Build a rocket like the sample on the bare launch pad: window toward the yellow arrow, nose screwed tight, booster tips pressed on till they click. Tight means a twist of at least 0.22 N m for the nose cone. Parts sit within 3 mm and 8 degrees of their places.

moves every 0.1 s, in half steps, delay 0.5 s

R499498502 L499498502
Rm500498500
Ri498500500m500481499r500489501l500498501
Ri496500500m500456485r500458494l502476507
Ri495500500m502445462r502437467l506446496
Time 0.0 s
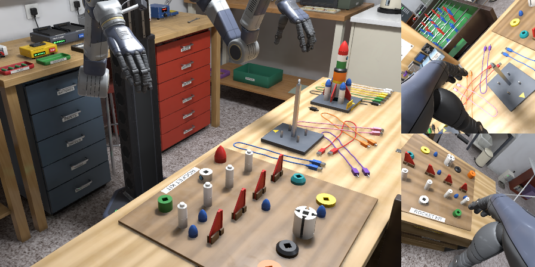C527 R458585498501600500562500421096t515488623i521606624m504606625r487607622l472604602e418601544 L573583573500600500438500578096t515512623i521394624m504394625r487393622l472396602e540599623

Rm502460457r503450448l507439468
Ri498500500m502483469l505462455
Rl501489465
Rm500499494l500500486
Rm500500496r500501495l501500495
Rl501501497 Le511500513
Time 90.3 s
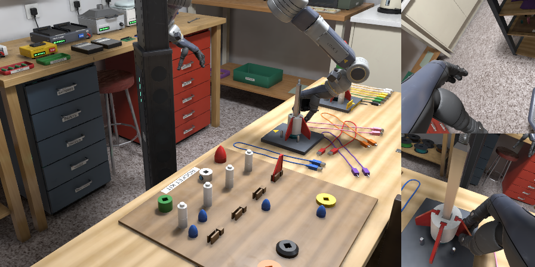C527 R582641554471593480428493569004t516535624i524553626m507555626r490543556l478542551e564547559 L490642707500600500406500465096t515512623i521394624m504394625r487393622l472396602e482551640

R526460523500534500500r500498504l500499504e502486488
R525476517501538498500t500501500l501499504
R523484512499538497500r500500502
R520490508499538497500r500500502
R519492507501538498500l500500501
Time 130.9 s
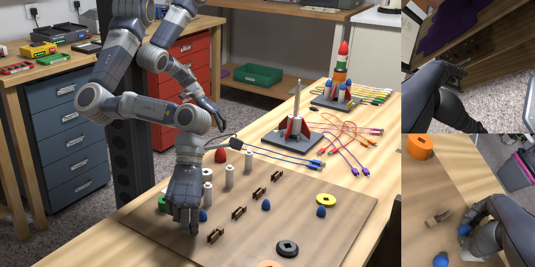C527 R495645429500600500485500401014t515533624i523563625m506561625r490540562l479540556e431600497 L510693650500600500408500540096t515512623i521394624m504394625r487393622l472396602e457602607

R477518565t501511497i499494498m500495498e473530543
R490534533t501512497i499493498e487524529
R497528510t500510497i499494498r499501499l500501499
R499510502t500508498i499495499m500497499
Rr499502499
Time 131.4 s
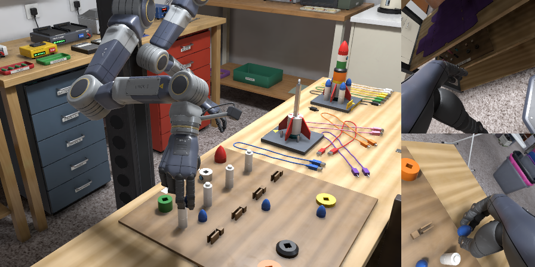C527 R492626429500600500485500401014t515532624i524562625m506561625r490540558l479540553e429594493 L510693650500600500408500540096t515512623i521394624m504394625r487393622l472396602e457602607

hold
Rt501508498i499495498
hold
hold
R499506502499500497500t501513497i498493498m500494498
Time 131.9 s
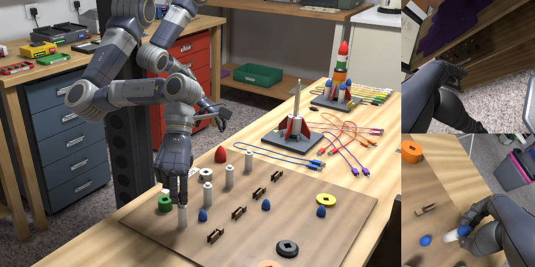C527 R489631438500600500484500401014t514532624i524562626m506561625r490541556l478542551e425599500 L510693650500600500408500540096t515512623i521394624m504394625r487393622l472396602e457602607

R498514504497500496500t502515495i498492497m500493497
R498516504t502516495i498491497
R499512502m500493497
R499514502t501515495
R499518502t502517494i499490497m500492497
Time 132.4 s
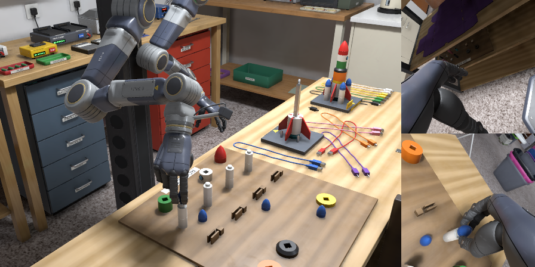C527 R489631438500600500485500401014t514532624i524562625m506561625r490543556l478542551e425599500 L510693650500600500408500540096t515512623i521394624m504394625r487393622l472396602e457602607

R499520502t502520493i499489496m499491496
R501522503t502522492i498488496m499490496
Rm499491497
R500518504t503522492m500492498
Ri499489497m500491497
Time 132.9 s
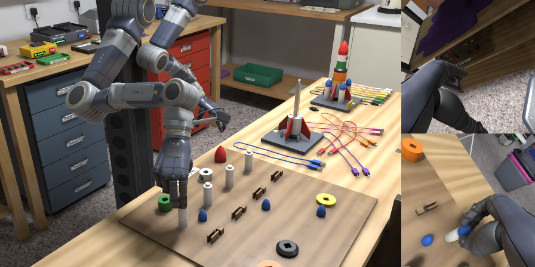C527 R489635438501600498485499401013t514533624i523562625m506560625r490543556l478542551e425601502 L510693650500600500408500540096t515512623i521394624m504394625r487393622l472396602e457602607

hold
hold
R503510504t502512497i499495499m500495499
R503502504t499500500i499500500m500499500
R501502503t500498500i499501500m500501500
R501500503t500498500i499503500m500503500
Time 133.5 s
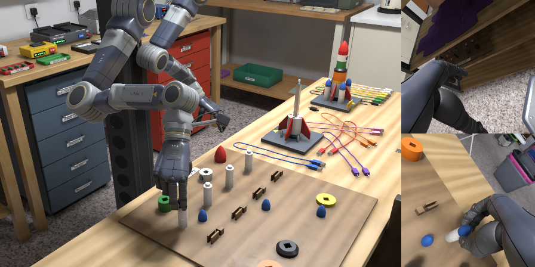C527 R488636438501600497485498401012t514533624i524561625m506559623r490543556l478542551e425602503 L509693650500600500408500540096t515512623i521394624m504394625r487393622l472396602e457602607

R500480504t500497500i500504500m500504500
R500454504500498500500t500493500i500508500m500508501r500499502l500499501e495482484
R498442512500488500500t501494500m500507501r501497503l501498505e485478485
R496444525500476500500i500504500m500505501r500498506l500499504e475482496
R494464533500468500500r500499504l501498504e468492513
R496486538500464500500m500501500r500500503l500499504e464500526
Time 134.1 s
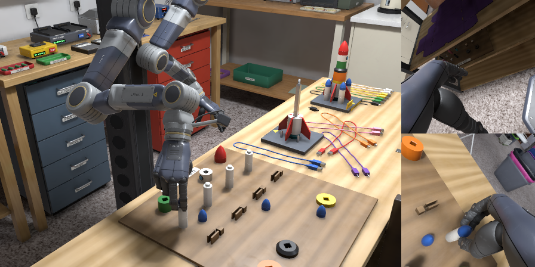C527 R489636438501600499484499401017t514530624i524563625m506561624r490543556l478542551e425602503 L510693650500600500408500540096t515512623i521394624m504394625r487393622l472396602e457602607

R496498538500464500500m500501500r500500502l501499504
R496500538500462500500r500500502e473512538
R498500538503462499500r500500502e512554563
R498500535503462499500r500500502e552584581
R499504529500462500500r500500502e559572573
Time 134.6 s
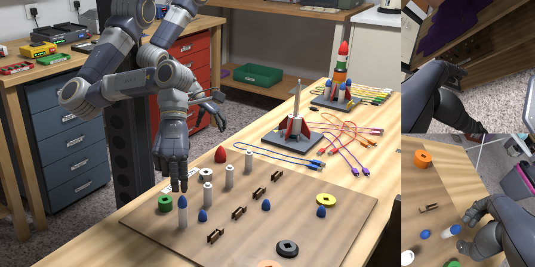C527 R488624442501600499500499400031t515524624i524570625m506569625r490540561l478540555e420598502 L510693650500600500408500540096t515512623i521394624m504394625r487393622l472396602e457602607

R500506522499462502500e543544552
R501506516499462502500e527524530
R503506511500462500500e520514517
R506508505500462500500e521510507
R507510499500462500500e522508498
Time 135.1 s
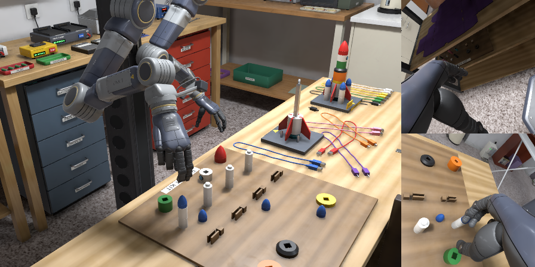C527 R487624452502600500535500406032t515524624i524570625m506570625r490540564l479539559e420609516 L509693650500600500408500540096t515512623i521394624m504394625r487393622l472396602e457602607

R508512493500462500500e521504490
R511514488500462500500e521500482
R512514481500462500500e522496475
R514514478498462499500e518492469
R515516476498462499500e508486463
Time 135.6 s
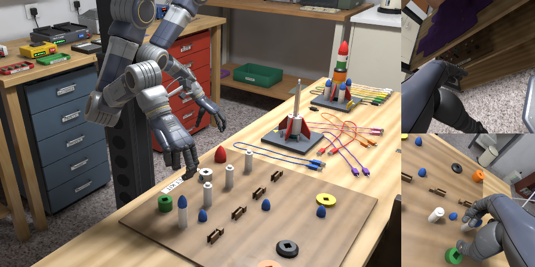C527 R488626455501600500565499424032t515524624i524570625m506570625r490540566l479539559e429616524 L509693650500600500408500540096t515512623i521394624m504394625r487393622l472396602e457602607

R516518474499462502500
R516522474499464502500
R517528475498466499500
R520532483498476499500
R518532491498486499500
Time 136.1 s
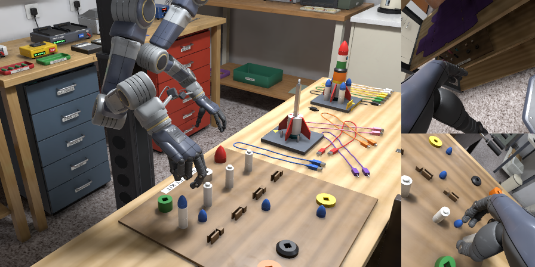C527 R491630451501600501588500452032t515524624i524570625m506570625r490540566l479539559e434616519 L510693650500600500408500540096t515512623i521394624m504394625r487393622l472396602e457602607

R510520498
R502506501
R499500502500500500500
R499498502
hold
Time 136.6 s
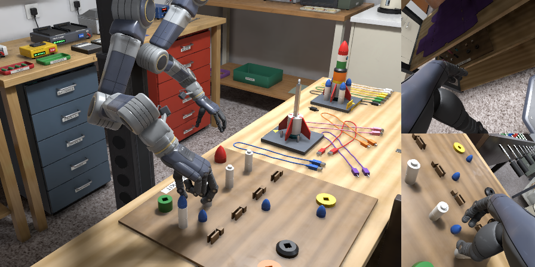C527 R496637444500600500598500482032t515524624i524570625m506570625r490540566l479539559e435610508 L510693650500600500408500540096t515512623i521394624m504394625r487393622l472396602e457602607

hold
hold
R506508501
R512520499
R511532501
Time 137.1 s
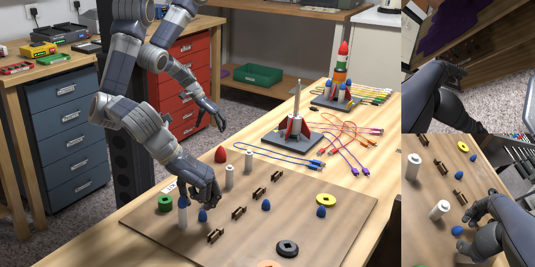C527 R498640443500600500599500485032t515524624i524570625m506570625r490540566l479539559e436610508 L510693650500600500408500540096t515512623i521394624m504394625r487393622l472396602e457602607

R505536503
R501530503
R499518502
R499508502
R501502503
hold
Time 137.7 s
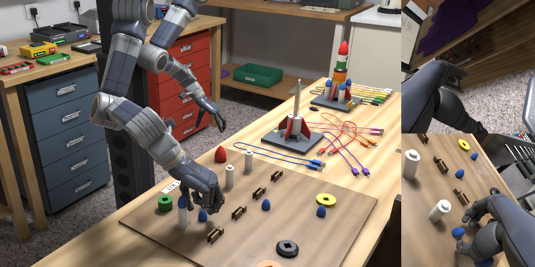C527 R500646443500600500599500485032t515524624i524570625m506570625r490540566l479539559e437611509 L510693650500600500408500540096t515512623i521394624m504394625r487393622l472396602e457602607

hold
hold
R499498502t500509500i500491500m500492500
Rt500512500i500488500m500488500
Rt500507500i500493500m500494500
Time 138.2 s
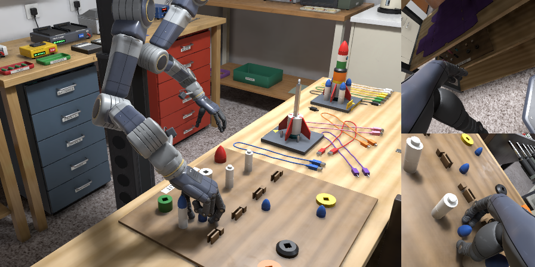C527 R500650443500600500599500485032t515524624i524570625m506570625r490540566l479539559e438612509 L510693650500600500408500540096t515512623i521394624m504394625r487393622l472396602e457602607

Rt501506499i499498499m500498499
Rt501510497i499497498m500497498r500500497l500501498
Rt501513496i499494498m500495498l501500497
Rt501511496m500495498r500500497l501500497
R499494502t501511497i499492498m500494498r500500497l501501497
R499480502r500500497l500500498
R500462504r500500497l500500498
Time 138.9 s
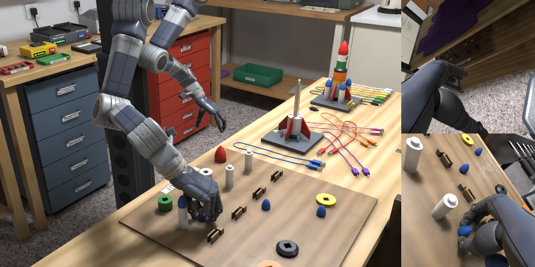C527 R500650443500600500599500485017t515531625i524563626m506562625r490540566l479539559e438612509 L510693650500600500408500540096t515512623i521394624m504394625r487393622l472396602e457602607

R502440510r500501497l500500498
R502422517e490486486
R506416532e488490489
R509426548t501512496r500501498l500501498e494498499
R512456558e499510515
